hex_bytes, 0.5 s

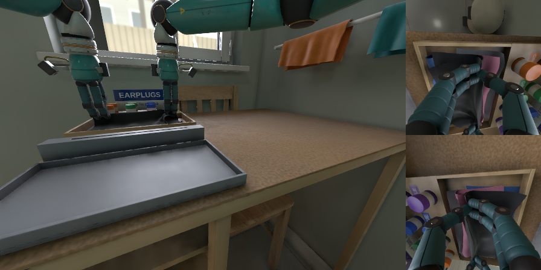R -108 66 448, -7 99 15, 34 16 -93, 0, tips 0 -13 143, 12 -1 145, -12 -1 144. L -283 70 376, -6 99 15, -34 -16 93, 0, tips 0 16 144, 12 4 145, -12 4 144. Base. Head -19 19. Camera 123, 0 32 95, 100 0 0

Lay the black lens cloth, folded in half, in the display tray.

7F873186A83B7F9801FFF80080080080080080080080080080E89C85E7BC7FC801FFF800800800800800800800800800800800800800800
